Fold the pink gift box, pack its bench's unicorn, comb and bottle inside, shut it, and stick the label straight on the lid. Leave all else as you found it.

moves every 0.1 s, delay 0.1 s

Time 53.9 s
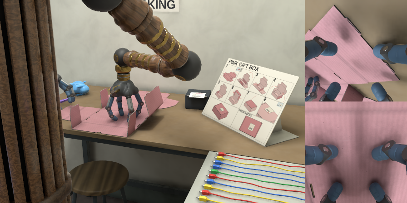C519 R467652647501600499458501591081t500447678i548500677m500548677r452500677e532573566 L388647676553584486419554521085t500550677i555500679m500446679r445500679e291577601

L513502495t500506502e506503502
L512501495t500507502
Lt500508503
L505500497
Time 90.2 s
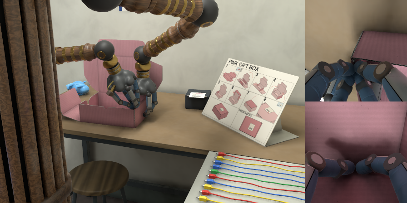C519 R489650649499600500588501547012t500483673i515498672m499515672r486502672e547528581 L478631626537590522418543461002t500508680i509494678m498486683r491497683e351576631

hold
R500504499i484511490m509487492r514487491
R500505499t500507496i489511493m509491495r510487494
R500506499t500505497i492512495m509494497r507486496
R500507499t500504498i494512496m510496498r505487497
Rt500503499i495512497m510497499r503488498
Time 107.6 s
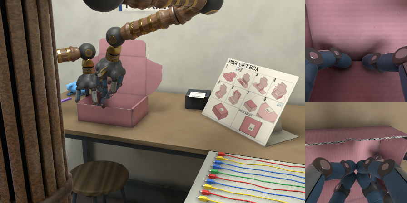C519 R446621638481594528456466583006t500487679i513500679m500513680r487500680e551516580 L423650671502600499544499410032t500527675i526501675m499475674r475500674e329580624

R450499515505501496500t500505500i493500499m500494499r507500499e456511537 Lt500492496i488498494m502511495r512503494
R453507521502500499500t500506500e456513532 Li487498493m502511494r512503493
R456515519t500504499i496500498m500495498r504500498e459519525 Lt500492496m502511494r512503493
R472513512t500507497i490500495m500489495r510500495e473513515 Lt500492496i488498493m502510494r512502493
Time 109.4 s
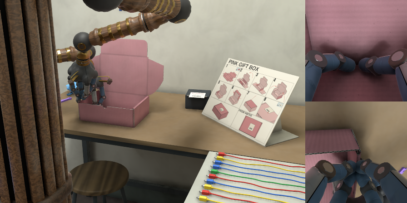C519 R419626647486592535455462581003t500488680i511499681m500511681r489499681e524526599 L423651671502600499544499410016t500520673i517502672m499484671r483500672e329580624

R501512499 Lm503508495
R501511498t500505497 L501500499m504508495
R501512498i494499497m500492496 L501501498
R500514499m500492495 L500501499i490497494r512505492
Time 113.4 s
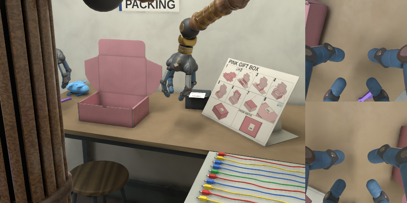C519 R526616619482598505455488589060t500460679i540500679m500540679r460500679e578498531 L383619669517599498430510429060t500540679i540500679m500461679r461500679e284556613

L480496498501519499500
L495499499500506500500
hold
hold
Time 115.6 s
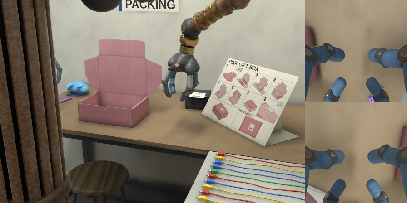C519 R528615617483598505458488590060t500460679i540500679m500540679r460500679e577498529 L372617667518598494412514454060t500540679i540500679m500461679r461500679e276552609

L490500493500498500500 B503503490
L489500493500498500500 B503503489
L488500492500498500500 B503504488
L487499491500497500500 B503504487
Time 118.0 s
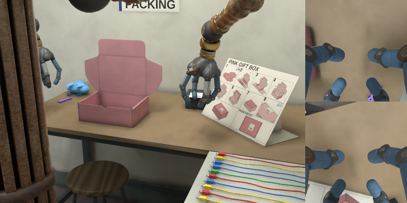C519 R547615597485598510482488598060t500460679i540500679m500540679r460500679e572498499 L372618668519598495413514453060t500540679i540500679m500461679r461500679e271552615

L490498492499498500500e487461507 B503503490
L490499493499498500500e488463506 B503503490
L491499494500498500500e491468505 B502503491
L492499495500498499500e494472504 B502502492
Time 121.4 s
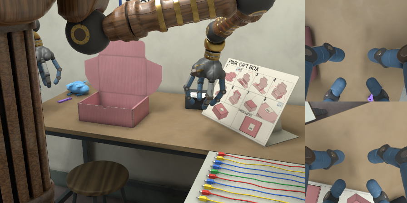C519 R550615591485598510488488598060t500460679i540500679m500540679r460500679e567509486 L372617668518598495413513453060t500540679i540500679m500461679r461500679e266525630

R499501499
L500500499
hold
hold
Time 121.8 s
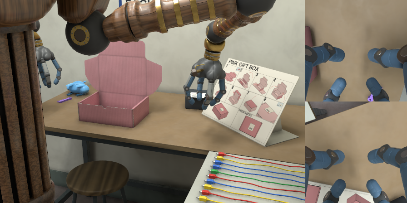C519 R550615591485598510488488598060t500460679i540500679m500540679r460500679e567510486 L372617668518598495413513453060t500540679i540500679m500461679r461500679e266524630

L512501521500498501500t500501500i501500500m500499500r498500500
L524503544500496502500e530504547
L530505554500495503500e537503553
L530505553501495503500m500499500e537504547
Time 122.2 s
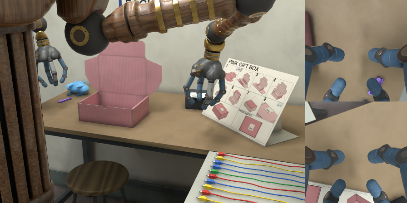C519 R550615591485598510488488598060t500460679i540500679m500540679r460500679e567510486 L378618680516599495414511450061t500541679i540500679m500460679r459500679e272525640

L529504552502495503500e538504543
L528503551502495503500e539505540
L528503551502495502500e541505537
L529504552502495502500e543505535
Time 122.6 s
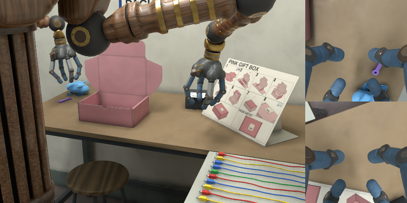C519 R550615592485598510488488598060t500460679i540500679m500540679r460500679e567510486 L390620704512599496418508443062t500541679i540500679m500459679r459500679e289527659

L530505552501495503500e545507533
L531506551501495503500e549509532
L533508549502495503500e551510529
L535510547503494503500e555509527
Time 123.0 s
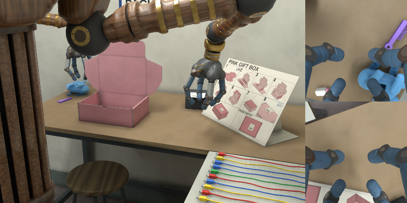C519 R550615592485598510488488598060t500460679i540500679m500540679r460500679e567510486 L403623727508600496422504438062t500541679i540500679m500459679r459500679e308530674

L536512545502494503500e557513524
L537511545502495503500e561512521
L538513544502495503500e565514517
L539513543502495503500e569517513
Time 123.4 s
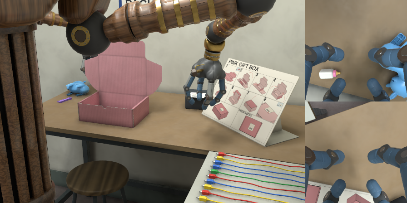C519 R550615591485598510488488598060t500460679i540500679m500540679r460500679e567510486 L419629748504600498427501432062t500541679i540500679m500459679r459500679e332535685

L539512537503495502500e570515510
L539513530503496502500
L528508519502497502500
L511504506
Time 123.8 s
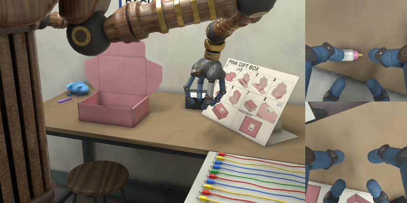C519 R550615592485598510488488598060t500460679i540500679m500540679r460500679e567510486 L436635763501600498432499427062t500541679i540500679m500459679r459500679e362541690

hold
hold
Rt500501500i499500500m500499500r502500500 L502515499501505500500
Rt500505500i495500500m500495500r506500500 L506531499501509500500
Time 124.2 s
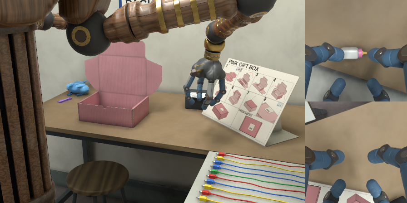C519 R550615591485598510488488598060t500460679i540500679m500540679r460500679e567510486 L437635764500600500432500427062t500541679i540500679m500459679r459500679e367543690

Rt500505500 L505535498
Rt500507500i493500500m500493500r507500500 L501527499501502500500e512516497
Rt500505500i490500500m500489500r506500500 L499520499e512512498
Rt500505500i495500500m500494500r506500500 L499514498e511511498
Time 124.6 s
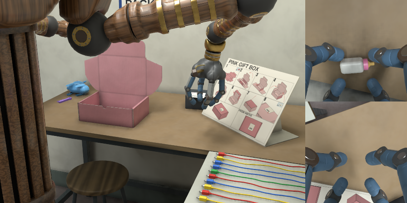C519 R550615592485598510488488598047t500467679i534500679m500534679r467500679e567510486 L439649764500600500426500433062t500541679i540500679m500459679r459500679e371551689

Rt500505500i494500500m500494500r506500500 L499508498e509508498
Rt500503500i499500500m500498500r502500500
Rt500503499i494500498m500493498r506500498
Rt500502500i498500500m500498500r502500500 Lt500496500i497500500m500503500r502500500
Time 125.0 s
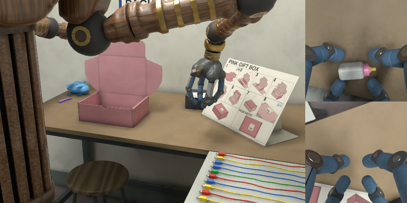C519 R550615591485598510488488598035t500472679i528500679m500527679r472500679e567510486 L439652764500600500426500433062t500541679i540500679m500459679r459500679e372553688

Rt500503499i495500498m500495498r505500498 Lt500494500i495500500m500505500r504500500
Rt500506497i492500496m500492496r509500496 Lm500505500
Rt500501500i501500500m500501500r499500500 Lt500494500i495500500m500505500r504500500
Rt500499501i503500502 Lt500494500i495500500m500505500r505500500
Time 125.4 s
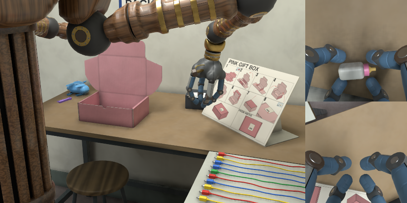C519 R550615591485598510488488598023t500477677i521500676m500520676r479500676e567510486 L439652764500600500426500433052t500536679i536500679m500464679r462500679e372553688

Rt500497502 Lt500494500i495500500m500505500
Lt500494500i495500500m500505500r505500500
Lt500494500i495500500m500505500r505500500
Lt500494500i495500500m500505500r505500500
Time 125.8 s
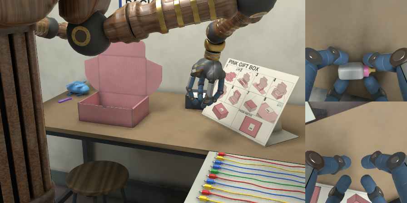C519 R550615591485598510488488598031t500474679i525500679m500525678r474500678e567510486 L439652764500600500426500433039t500528679i531500679m500469679r467500679e372553688

Lt500494500i494500500m500506500r505500500
Lt500499499i499499499m500501499r505500500
Lt500497498i496499498m500505498r503500499
Lt500493496i491499495m500510495r508500496
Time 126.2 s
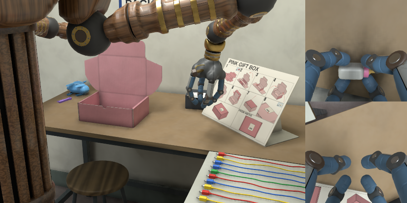C519 R550615591485598510488488598031t500474679i525500679m500525678r474500678e567510486 L439652764500600500426500433034t500525680i528501679m500471680r471500679e372553688

Lt500489495i485499493m501515493r512500493
Lt500489495i485499493m501516492r513501493
Lt500494497i492497497m504510496r508503497
Lr507505497
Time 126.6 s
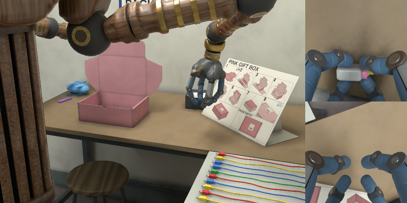C519 R550615591485598510488488598031t500474679i525500679m500525678r474500678e567510486 L439653764500600500426500433027t500521678i522503677m496475678r475497677e372553688

Li495494498m506508496r505506498
Lt500494497i495493497m506509496
hold
Li494493497m507509496r506507497
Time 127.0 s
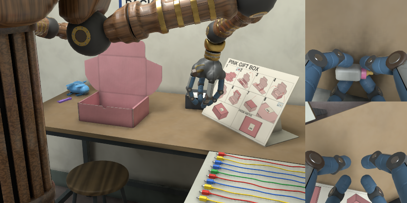C519 R550615591485598510488488598031t500474679i525500679m500525678r474500678e567510486 L439653764500600500426500433027t500522678i523503677m497475678r475498677e372553688

R500499499 Li493493497r506508497
L500499499t500493497i493492497m508510496
R500500499 Li492492497m508510495
L500499498i492492496m509510495r507508497
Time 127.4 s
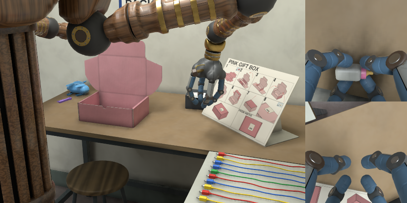C519 R551615591485598510488488598031t500474679i525500679m500525678r474500678e567510486 L439653764500600500426500433027t500522678i524502677m497475678r475498677e372553688

Lt500492496i491492496m509511495
Lr507509497
L499496499i491491495m510511494r507509496
L499490499i490491495r508509496
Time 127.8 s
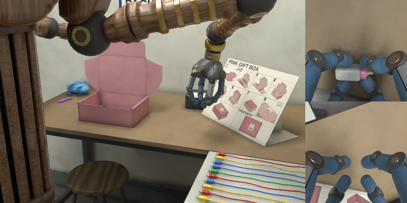C519 R551615591485598510488488598031t500474679i525500679m500525678r474500678e567510486 L439652764500600500426500433027t500522678i524502678m497475678r475499677e372553688

L498475496t499491495m510512494
L497456491t499491495m511512494e486476504
L493452481500501499500t499491495i489490495r508509496e474469504
L488465469500502499500t499491495
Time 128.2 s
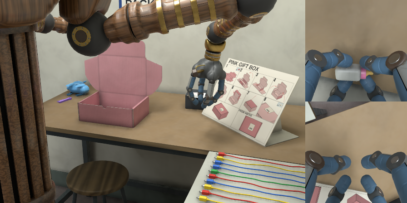C519 R551616591485598510488488598031t500474679i525500679m500525678r474500678e567510486 L438639762500600501426501433027t500522678i524502677m497475678r476499677e367546689

L485478461501502500500
L483484454501502500500
Re501503504 L480485448501502499500e457482494
L468487456500502499500e455482491
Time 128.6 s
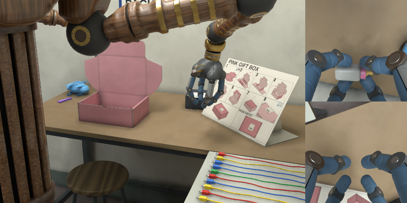C519 R551615591485598510488488598031t500474679i525500679m500525678r474500678e567510486 L432630744500600504424503435027t500521678i524502678m497475678r475499677e347536688

L452489472500502500500t499494497i488491493m510514493r506504497e451486487
L442491482501502500500t499498499i487491493r501497500e447492483
L438493484501502499500t499500500r503493499e446491479
L442494477501502499500t499500500
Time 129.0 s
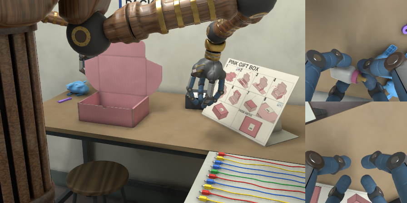C519 R551615591485598510488488598031t500474679i525500679m500525678r474500678e567510486 L412625731501600507422505438023t500516675i525501678m499474678r482505674e324528682

L448495467501502500500t499501501i488492494m508514493r502496499
L458497456501503500500t499500500r501500499e457491473
L468498447501503500500i487491493m509514493e464489474
L475498442502502500500r501501499e468489474
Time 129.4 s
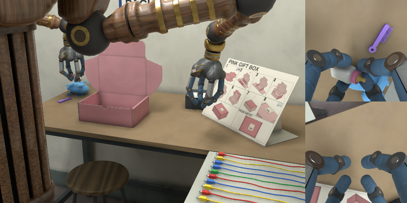C519 R550615591485598510488488598031t500474679i525500679m500525678r474500678e567510486 L391624716503599510420508441023t500517676i525501678m499474678r483501673e301524669

L479499440501502500500e471492475
L491499440501502500500
L507500442502503500500i486491493
R500500499 L528500454502503500500
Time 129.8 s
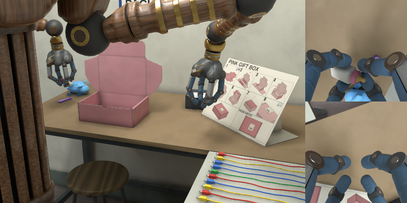C519 R550615591485598510488488598031t500474679i525500679m500525678r474500678e567510486 L385623690503599514418511444023t500517675i525501678m499474678r484502673e288520657

L547500469501503500500t500500501e539507534
L559499478501502500500e554509543
L561499482501502500500m509515492r501501499e563509542
L561499483501502500500
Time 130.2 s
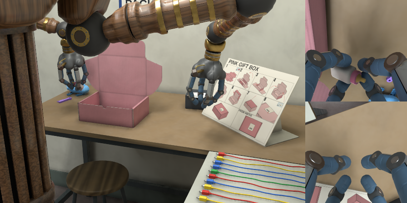C519 R551616591485598510488488598031t500474679i525500679m500525678r474500678e567510486 L407623677504599517416512447023t500517676i525501678m499474678r484502673e301523669

L560498482502503499500
L559498482502503499500t500496497i487499493m501513493r501498500e566510527
L559498483502502499500m501513494e567508522
L542499488m503512494e549507513
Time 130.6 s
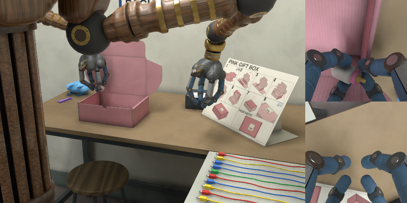C519 R551615591485598510488488598031t500474679i525500679m500525678r474500678e567510486 L433623671504598519414513451020t500516675i524504677m496476677r484502672e329527684

L517500494501501499500t500499500i490494496m507510496
Li491492496
Lm508509496
Li490491495
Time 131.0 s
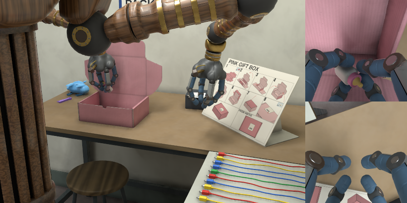C519 R551615591485598510488488598031t500474679i525500679m500525678r474500678e567510486 L441623669505598520414515452017t500514675i522505676m495478676r484501673e342528687

Lm509510495
Lt500499499i490495495m505510495
L499500501
hold
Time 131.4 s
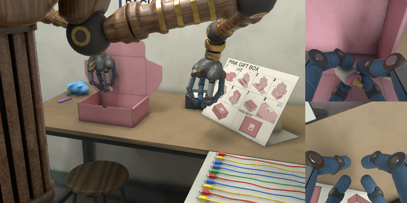C519 R551616591485598510488488598031t500474679i525500679m500525678r474500678e567510486 L441623669506598520414515452016t500514675i522505676m495478676r484501673e342528687

hold
L499499500
Lm506509496
L500504501
L501519505
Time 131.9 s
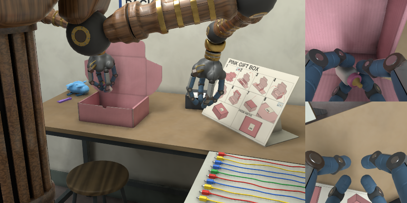C519 R551615591485598510488488598031t500474679i525500679m500525678r474500678e567510486 L441623669506598520414515452016t500514674i522505676m494478676r484501673e341528687

L501533507
L500539504e506525501
L500538501e507522501
L499534500m507509496
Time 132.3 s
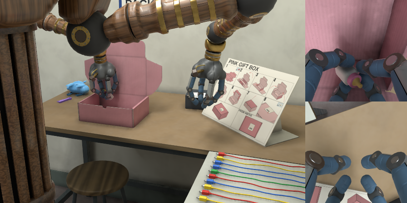C519 R551615591485598510488488598031t500474679i525500679m500525678r474500678e567510486 L442636672505598520414514452016t500514674i522505676m494478676r484501673e343537688

L499528499i490494496
L499521499m507509495
L499515499i494496497m504506497
L499507500i499499499m501502499
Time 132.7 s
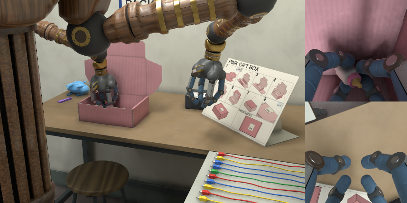C519 R551615591485598510488488598031t500474679i525500679m500525678r474500678e567510486 L442649672505598520414515452016t500514674i522505677m494478676r484501673e344545687

Lt500501500i501500500m500499500r499500500
Lt500502500i502500500m501498500r498500500
Lt500503500i502499500m501498500r497500500
Lt500503500i503499499m501497500r497500500
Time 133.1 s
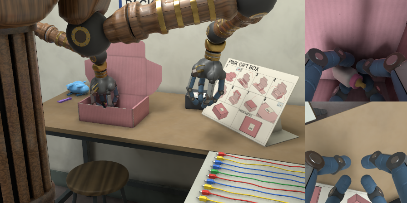C519 R551615591485598510488488598031t500474679i525500679m500525678r474500678e567510486 L441651672506598520414515452018t500515674i523506677m494477676r484501673e344547687

Lt500511502i508498501m502491501r490500503
Lt500516504i513496502m504485502r485500505
Lt500515503i510496502m505484502r486499504
Lt500509502i505497501m505487502r491499503
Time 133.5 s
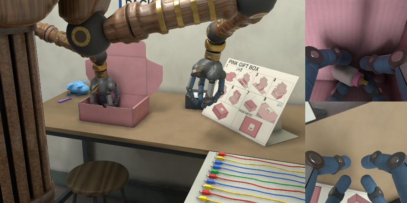C519 R551615591485598510488488598031t500474679i525500679m500525678r474500678e567510486 L441651672506598520414515452036t500525676i531504677m496469677r475501675e344547687

Lt500505501i502498501m504491501r493500502
L499500499i501498501m503495501r494500502
Lt500503501m500500501r497500501
Lm498504500r499500501
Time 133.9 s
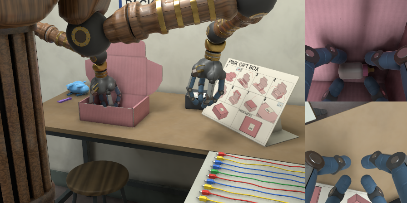C519 R551615591485598510488488598031t500474679i525500679m500525678r474500678e567510486 L442651672506598520413515452058t500534678i535501678m502457679r465500678e344546687

Lm498506499
Lm499506499r501500500
Lt500499500i497500499r504500498
L499492500t500496499i493500498m500507498r508500497
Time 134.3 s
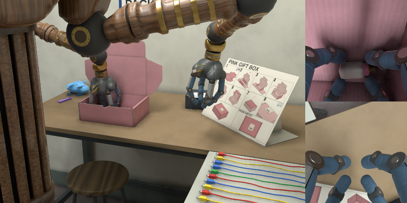C519 R551615591485598510488488598031t500474679i525500679m500525678r474500678e567510486 L442651672505598520414515452053t500534678i535500678m500461679r464500679e344546687

L499468500t500495499i491500497m500507497r509500497e499479501
Re501501503 L499445498t500503501i503500501m500500501r497500501e497463502
Re501503503 L497437494e496459500
L497454492e498473499
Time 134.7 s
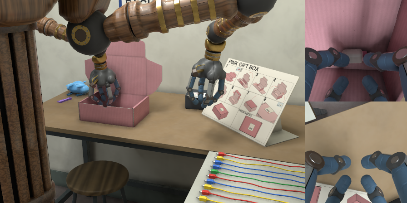C519 R551615591485598510488488598031t500474679i525500679m500525678r474500678e567510486 L441638672506598520414515452044t500531677i529500677m500467677r471500676e343538688

L498480496e502488499
Re500500503 L499497499e502498501
Le501500501
hold
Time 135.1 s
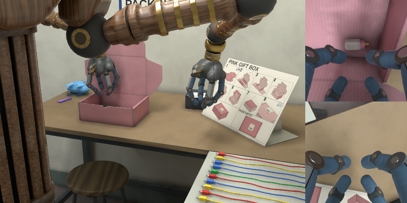C519 R551616591485598510488488598031t500474679i525500679m500525678r474500678e567510486 L441626670506598520414515452052t500536679i535500679m500464679r464500678e341530687

hold
R498498499 L498493498
R498497500 L493486496
L471486492498501499500
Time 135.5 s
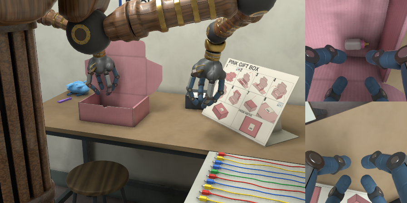C519 R551615591485598510488488598031t500474679i525500679m500525678r474500678e567509486 L441625670506598520414515452052t500536679i535500679m500464679r464500678e341529687

L448488489496501498500e443489482
L438490491495501498500
L438492495495502498500
L443498507494502498500
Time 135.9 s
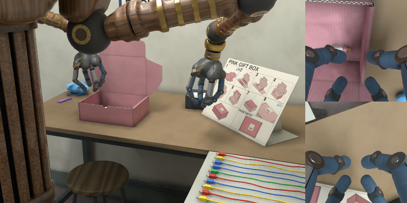C519 R550615591485598510488488598031t500474679i525500679m500525678r474500678e567509486 L423620666508598516413515452052t500536679i535500679m500464679r464500678e319524680

L447504520493502498500e436496458
L446507522492503498500e442496455
L442507517492503498500e447497452
L439503505492502497500e449497446
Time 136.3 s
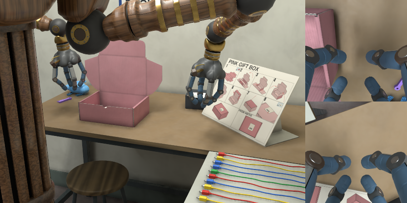C519 R550615591485598510488488598031t500474679i525500679m500525678r474500678e567509486 L398621671512599505412513455052t500536679i535500679m500464679r464500678e290522660

L438498494493502497500e453495442
L456497491495502498500e472495460
L482499495e491497486
Le501500502
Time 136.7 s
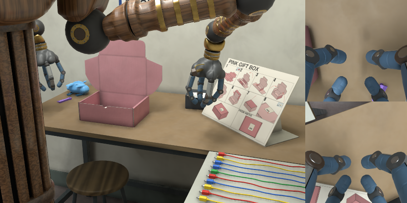C519 R550615591485598510488488598031t500474679i525500679m500525678r474500678e567509486 L374621670518598495411514456052t500536679i535500679m500464679r464500678e270521636

hold
L501499499
R498499498
hold
